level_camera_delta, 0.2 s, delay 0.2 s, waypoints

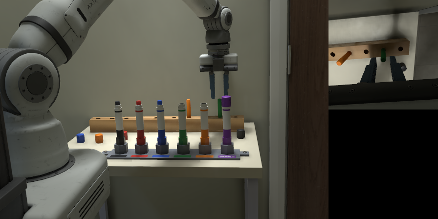R 155 238 1197, 0 100 -1, 99 0 -17, 27. Base. Camera 353, -1 23 97, 100 5 0

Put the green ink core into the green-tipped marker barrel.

R500510500501499500500 B500500500
